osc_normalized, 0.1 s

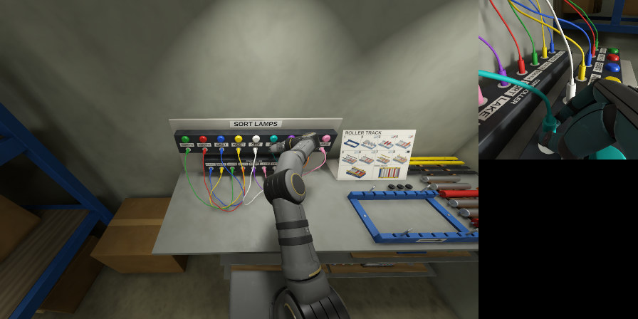R 667 -12 229, 71 5 -70, -7 100 -1, 2, tips 15 28 104, 13 49 105, 6 38 52. Base. Head 0 42. Camera 22 159 741, 75 0 -66, 0 -100 0

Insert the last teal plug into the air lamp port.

[0.008, -0.001, 0.001, 0.000, 0.000, 0.000, 1.00, 0.000, 0.000, 0.000, 0.000, 0.000, 0.000, 0.000, 0.000, 0.000, 0.000, 0.000, 0.000, 0.000, 0.000]
